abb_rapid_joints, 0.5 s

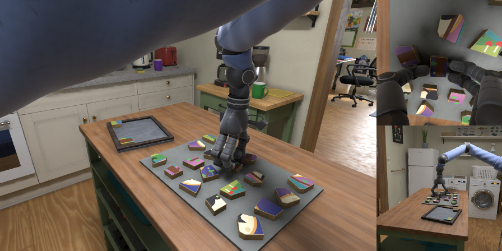R joints 120 36 -124 107 -69 19 -34, 745 -218 29, -2 0 -100, -98 -20 2, 40, tips 0 -32 159, 15 31 160, -15 30 160. Torso joints 581. Base. Camera 259 -584 403, 60 70 -39, 76 -65 0
MoveAbsJ [119.8,35.6,-123.8,107.4,-69.0,19.1,-33.7], vmax, fine, tool0;
g_MoveTo 39.8;
Set_thumb [0.0,-31.8,158.7];
Set_index [15.2,30.6,159.9];
Set_middle [-15.2,30.3,160.0];
Set_torso [581.2];
Set_base [0.0,0.0,0.0];

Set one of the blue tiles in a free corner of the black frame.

MoveAbsJ [119.9,35.4,-124.6,107.5,-68.1,18.9,-33.5], vmax, fine, tool0;
g_MoveTo 34.4;
Set_thumb [0.0,-27.8,158.7];
Set_index [15.2,26.6,159.9];
Set_middle [-15.2,26.3,160.0];
Set_torso [580.2];
Set_base [-0.1,0.0,0.0];
